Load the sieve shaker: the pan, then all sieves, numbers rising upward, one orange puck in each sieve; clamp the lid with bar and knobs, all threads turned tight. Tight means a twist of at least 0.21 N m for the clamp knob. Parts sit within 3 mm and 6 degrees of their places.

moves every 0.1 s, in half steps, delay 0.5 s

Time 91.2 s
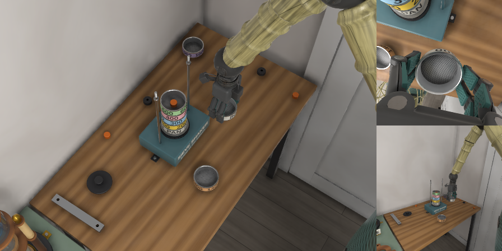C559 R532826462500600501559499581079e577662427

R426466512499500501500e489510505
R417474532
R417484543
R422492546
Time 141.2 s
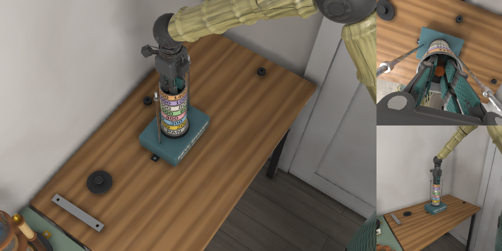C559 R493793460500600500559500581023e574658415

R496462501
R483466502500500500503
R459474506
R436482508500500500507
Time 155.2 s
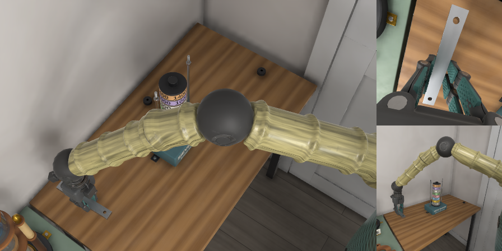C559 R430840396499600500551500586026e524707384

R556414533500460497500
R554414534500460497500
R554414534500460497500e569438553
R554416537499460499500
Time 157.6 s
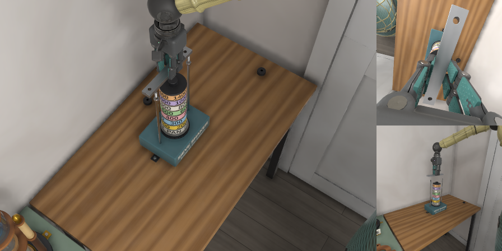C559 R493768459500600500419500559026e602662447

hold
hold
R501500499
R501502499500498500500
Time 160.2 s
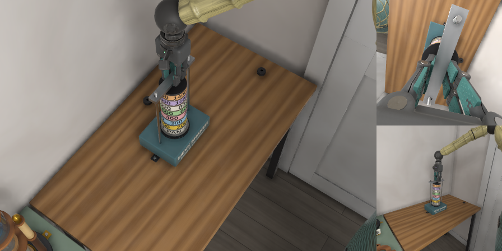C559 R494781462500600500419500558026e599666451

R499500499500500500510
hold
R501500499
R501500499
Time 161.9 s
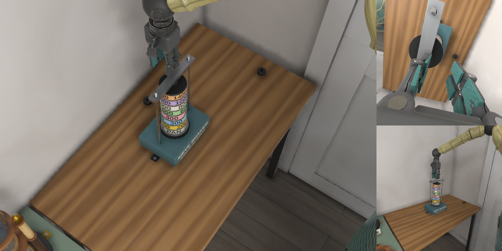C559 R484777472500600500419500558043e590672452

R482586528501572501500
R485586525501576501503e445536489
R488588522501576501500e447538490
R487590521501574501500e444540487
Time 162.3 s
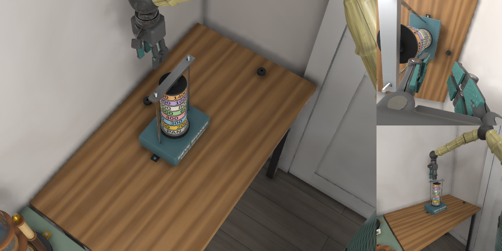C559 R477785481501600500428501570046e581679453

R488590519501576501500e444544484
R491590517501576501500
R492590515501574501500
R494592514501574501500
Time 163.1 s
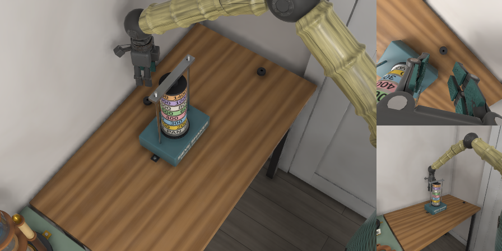C559 R470824491500600499531500595049e556697447

R500530500
hold
hold
R501502499
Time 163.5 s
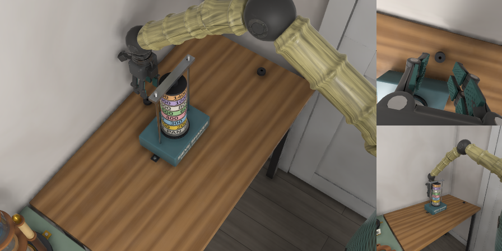C559 R469842494500600500566500575049e548707445

R501524499
R501546499500500500496
R500548500
R500536500501500501469
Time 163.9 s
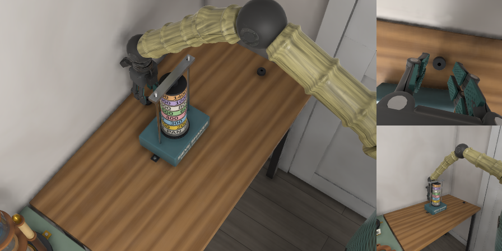C559 R469850494500600499570500571049e546713446

R501516499
hold
hold
R499498499
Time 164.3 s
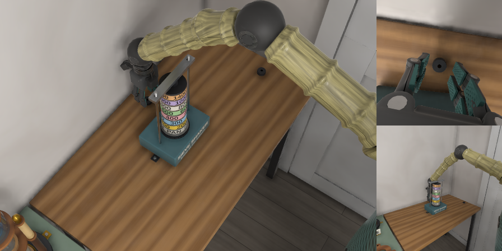C559 R469855494500600500570500571049e544716446

R500484497
R499462493
R498434486500496500500
R495416477501490499500
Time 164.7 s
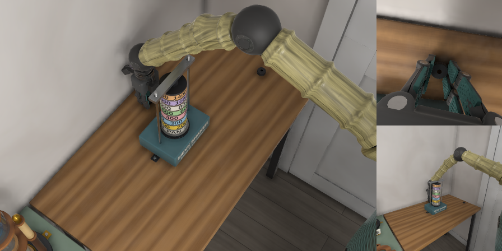C559 R469860494500600500570500571027e543719447

R495408474500472497500
R494408473499452499500
R496418476499438499500
R496432479499432499500
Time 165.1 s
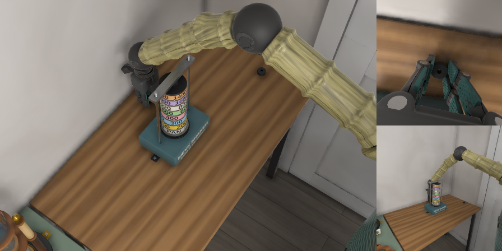C559 R469855493499600500570500572027e545713445

R495440480499428499500
R496442482499424499500e540474525
R496442482500424500500e542476527
R498442483500424500500
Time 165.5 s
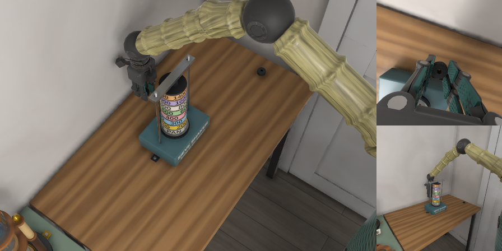C559 R468835488500600500548500588027e551700444

R496442482500424500500
R498444480499424499500
R499444479499424499500
R499444479499422499500
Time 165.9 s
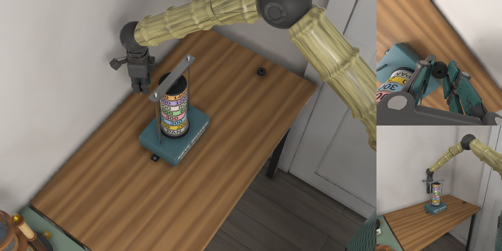C559 R467822484500600500495500600027e560694448

R499444479500422500500
R501444477500424500500
R505446473499424499500
R508446473499424499500
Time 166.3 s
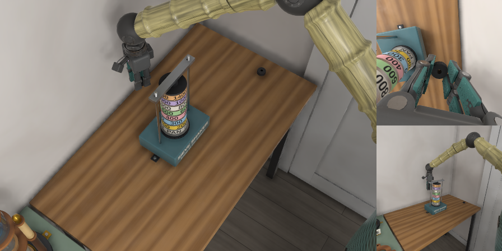C559 R466810480500600500441500581027e568690453

R511446473500424500500e536496524
R511448473500424500500
R512448472499424499500
R514450471499424499500
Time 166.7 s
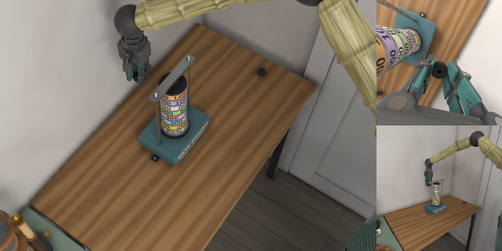C559 R467797475500600500406500535027e575688457

R515452469499422499500
R518452467499424499500
R518452464500424500500
R521456461500426500500e531500518
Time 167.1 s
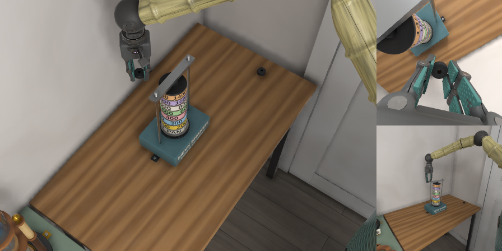C559 R469786470499600500402499478027e582686461

R530462453500432497500e533500518
R538472447499440499500
R543490440499454499500
R546508440499468499500
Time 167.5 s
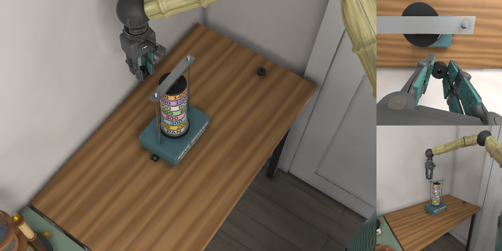C559 R472775463500600500430500428027e589685464

R535518453499482499500
R525522468
R513514485
R504504496500500500500
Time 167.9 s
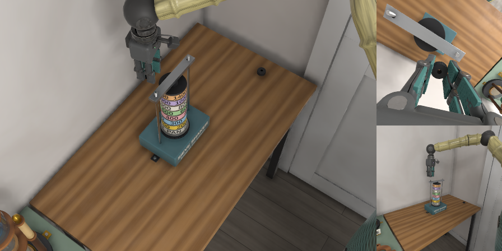C559 R479768453499600500472500404027e597684468

hold
hold
R490500501
R479502504
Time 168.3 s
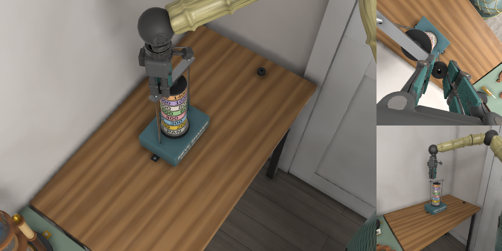C559 R487772444500600500483500401027e600684469

R474504505
R479506504
R487506501
R496508498
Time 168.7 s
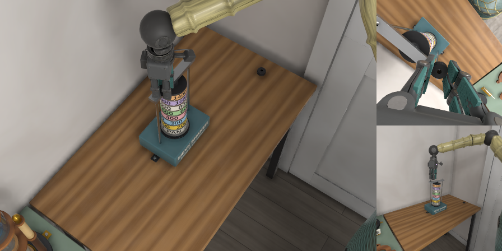C559 R486772444500600500483500401027e600684468

R500512500
R500516500
R501520499
R501516499
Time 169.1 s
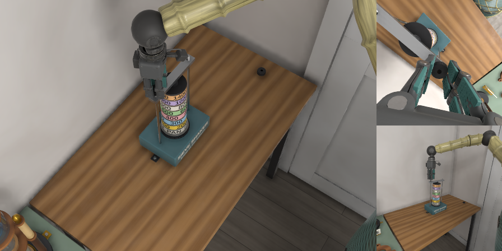C559 R482773445500600500483500401027e595685467

R501510499
R501512499
hold
hold
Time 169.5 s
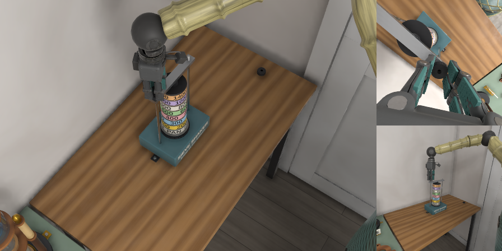C559 R481776445500600500483500401027e595686468

R501508499500516500500
R499504499500536500500e497492491
R499502499500564500500
R499502499500590500500
R499502499500602500500
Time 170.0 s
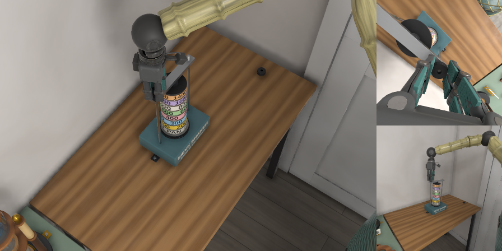C559 R481776445500600500483500401027e595686468

R500502500501604501500e491460459
R500502500501604501500
R500502500500604500500
R499500499501604501500
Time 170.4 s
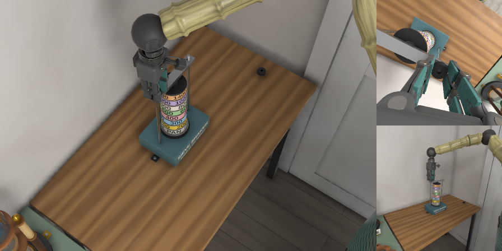C559 R481776445500600500450500413027e594683465

R499500499501604501500
R499500499501604501500
R499500499501604501500e481464436
R500500500501604501500
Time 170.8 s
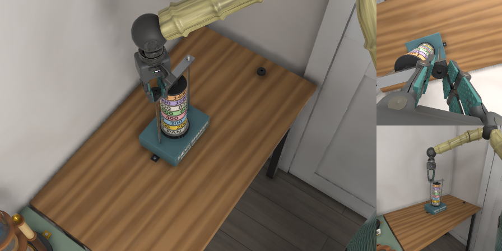C559 R481777445500600500401500483027e592672453

R500500500503602500500
R499498499503602500500
R499498499503604500500
R499498499503604500500
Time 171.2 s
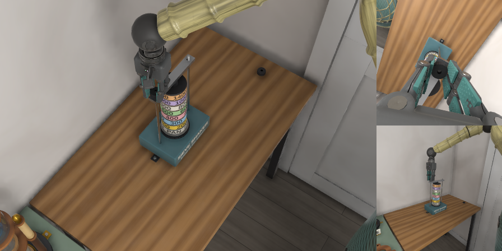C559 R481777445500600499418500557027e588664440

R499498499503602500500
R500498500503602500500
R500498500503602500500
R499496499503604500500
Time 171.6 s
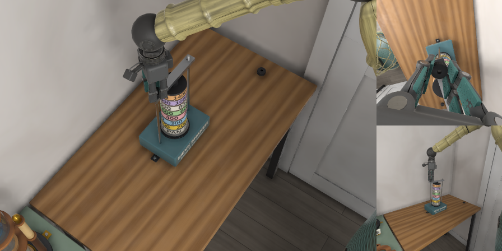C559 R481777445500600499482501598027e583657424

R499496499503604500500
R499496499503602500500
R499496499503602500500
R499496499501602501500
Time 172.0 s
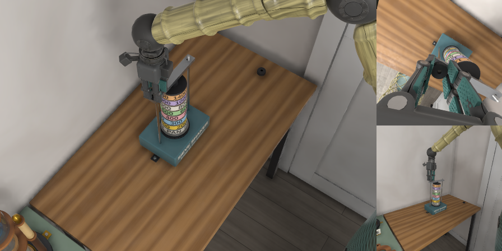C559 R482777445500600499556501583027e575654407

R499496499501602501500
R499496499503604500500
R499494499501602501500e466522438
R499494499501598501500e481512466
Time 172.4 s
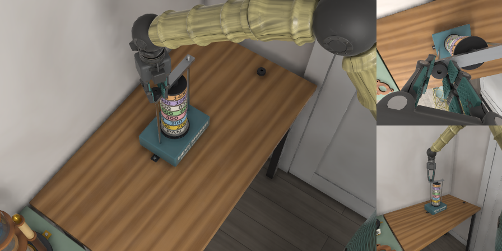C559 R482777445500600500598500520027e567656389

R499494499501592501500e492504486
R499494499501590501500e500500497
R499494499501590501500e504498502
R499494499501590501500e506496503
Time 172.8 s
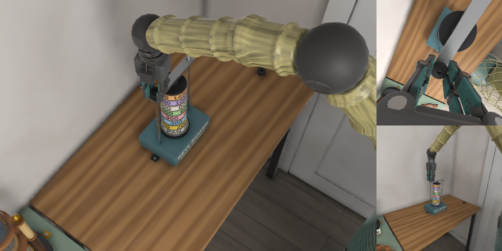C559 R482777445500600500584500446027e559660374

R499494499501590501500e501498499
R499494499501588501500e500500497
R499494499501588501500e500500494
R499494499501586501500e501498499
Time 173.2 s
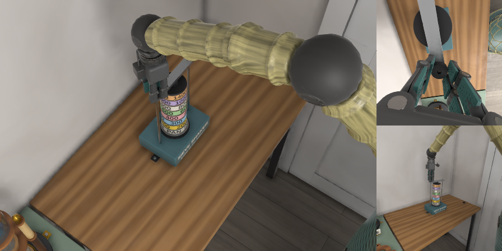C559 R482778445500600500530500405027e558661373

R499494499501560501500e506496503
R499494499501524501500
R499494499501504501500
hold
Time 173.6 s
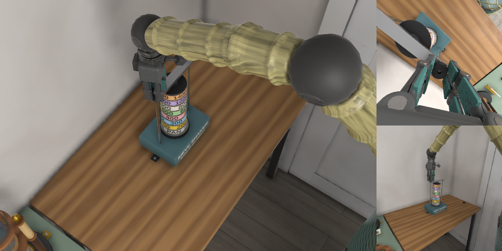C559 R482778445500600500472500404027e558661373

R500498497500500500500
hold
hold
hold
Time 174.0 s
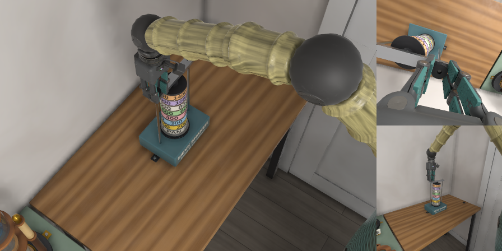C559 R482778445500600500440500420027e558661373

R501498499500500500500
hold
hold
hold
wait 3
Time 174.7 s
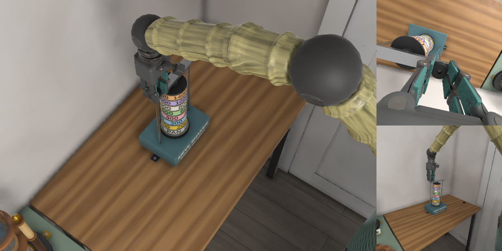C559 R482778445500600500439500421027e558661373

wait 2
R500496500500482500517
R499496499500462500500
R500496500500434500500
R501498499501410499500
R501500501500398500500e540476572
R500500500500396500500
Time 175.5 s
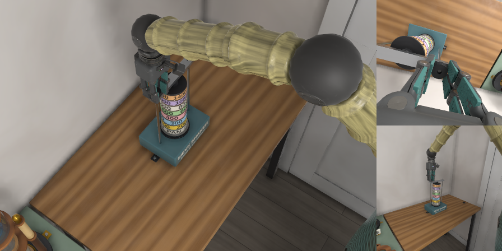C559 R482778445500600500443500417027e559661374

R501500501500396500500e542486582
R500500500499396499500
R500498500499396499500
R500500500500398500500e539500582
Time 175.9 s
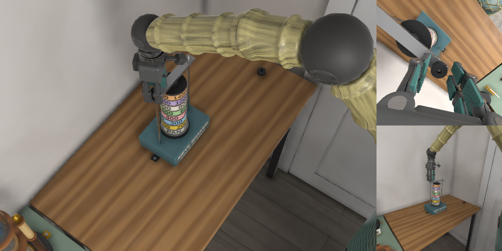C559 R481777445500600500501500400044e565656385

R501500499500398500500
R501500499499396499500
R500500500499396499500e533514584
R499502499500398500500
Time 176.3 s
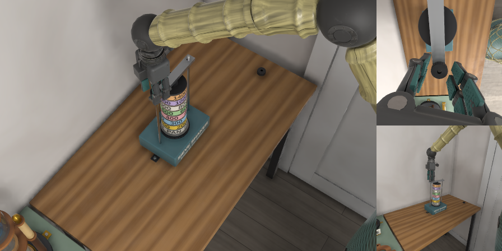C559 R481777445500600500572500430044e573654402

R500502500500398500500e530524581
R501500499499396499500
R500500500499396499500
R499500499500396500500e523534571
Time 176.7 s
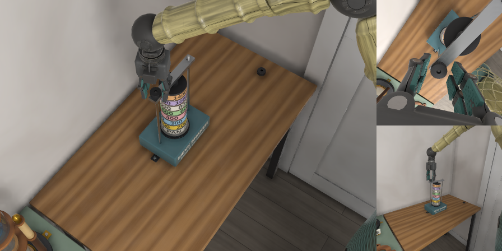C559 R482777445500600500600500492044e579655415

R500502497500398500500
R501500499499398499500
R500500500499396499500e517544564
R499502499500396500500
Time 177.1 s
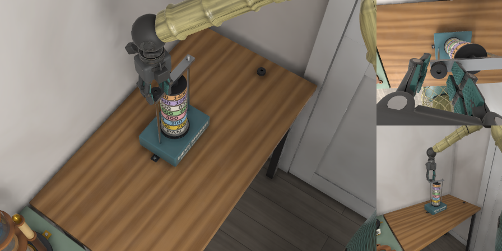C559 R482777445500600500570500571044e587662436

R499502499500396500500e514544556
R500500497499396499500
R500500497499398499500
R501500499500398500500e509544544
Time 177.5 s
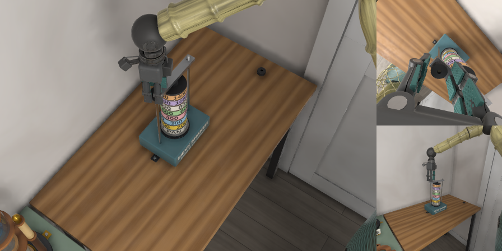C559 R481777445500600500500500600044e591670451

R501500499500396500500
R500500500499396499500
R499500499499396499500e503540533
R500500497500396500500
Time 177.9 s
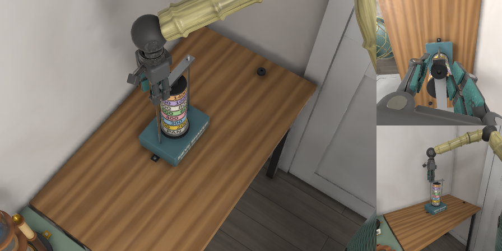C559 R481777445500600500429500571044e593679461

R500500497500396500500e505538528
R500500497499396499500
R499500499499396499500
R499500499500396500500e502534523
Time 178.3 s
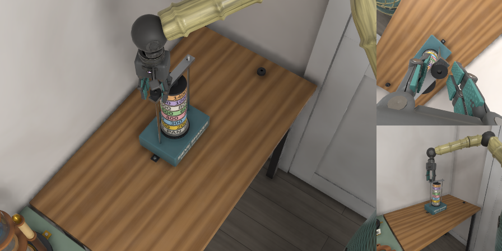C559 R481777445500600500400500501044e595688470

R501500499500398500500
R501500499499404499500
R499500499499440499500
R499500499500478500500
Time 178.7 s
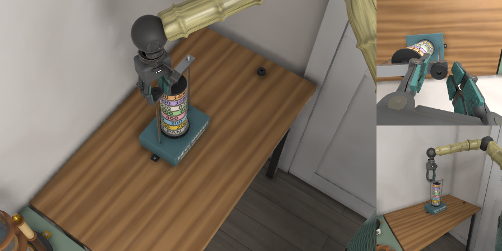C559 R481777445500600500429500430044e595696475

hold
hold
R500500497500516500474e500502500
R499500499500536500500
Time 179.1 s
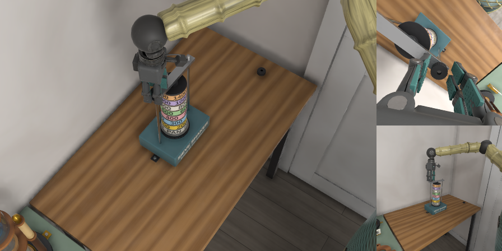C559 R481777445500600500485500401044e595701478

R499498499500566500500
R500498497501592501500e500472486
R500498497501604501500
R500496497501608501500
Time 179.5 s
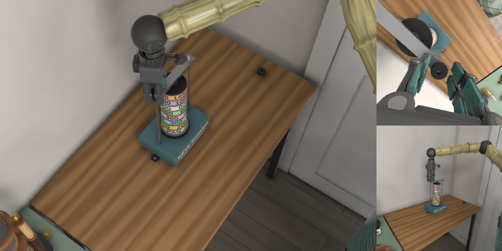C559 R481777445500600500482500402044e595701478

R500496497501608501500e499466476
R500496497501606501500
R500496497501606501500
R500496497501606501500e497462470
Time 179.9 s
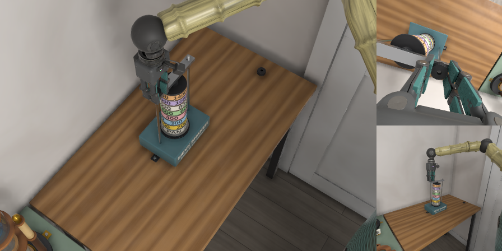C559 R481777445500600500429500430029e595696475

R500496497501608501500
R499496499501608501500
R499496499503606500500e494456459
R499496499503606500500
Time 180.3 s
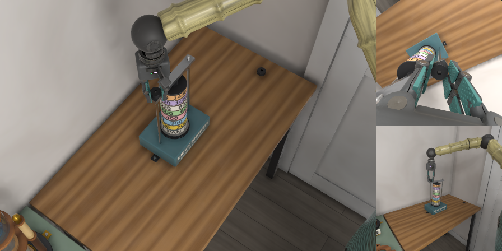C559 R481777445500600500400500503029e595688469

R499496499503606500500e490454452
R499496499503608500500
R500494500503608500500
R500494500503606500500e485456437
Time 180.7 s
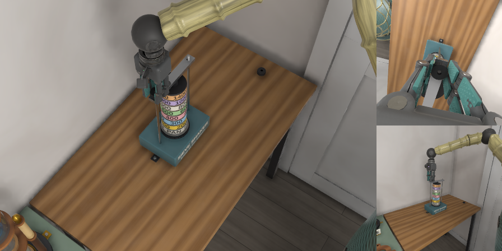C559 R481778445500600499433501574029e593680462

R500494500503606500500
R500494500503606500500
R500494500504606499500e475460424
R500494500503606500500
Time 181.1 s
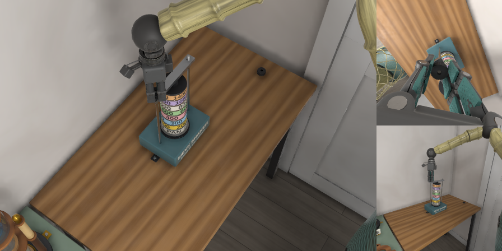C559 R482778445500600499506501600029e591670451

R500492500501606499500
R500492500501608499500
R500492500501608499500e467476416
R500492500501606499500e466482417
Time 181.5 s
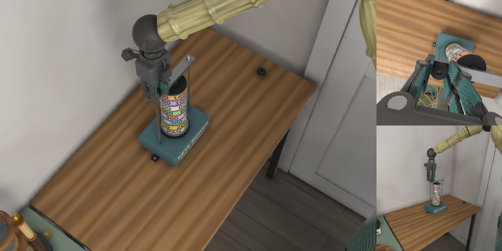C559 R481778445499600499576501565029e587662437

R500492500501606499500e466488414
R500492500501606499500e464492413
R500490500501606499500e461496413
R500490500501606499500e460500414
